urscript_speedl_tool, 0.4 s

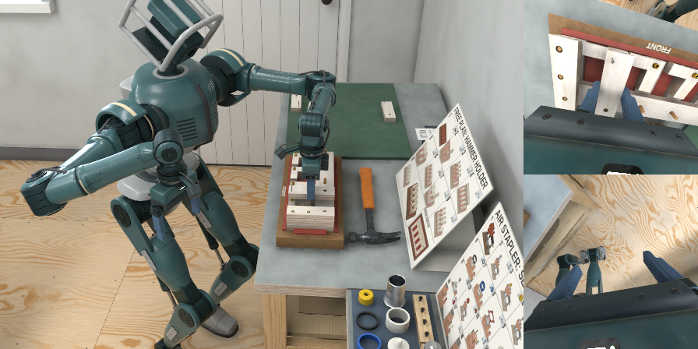R -221 857 1063, 0 100 0, -58 0 -81, 110. L 110 936 1284, 0 100 0, 10 0 100, 37. Base. Camera 1899, -2 56 83, 100 3 0

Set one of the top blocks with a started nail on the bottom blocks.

speedl(in_tool([0.000, 0.000, 0.000, 0.00, 0.00, 0.00]), a=5) # right
rq_move(0) # right
speedl(in_tool([0.000, 0.000, 0.025, 0.00, 0.00, 0.00]), a=5) # left
rq_move(190) # left
set_base([0.000, 0.000, 0.000])
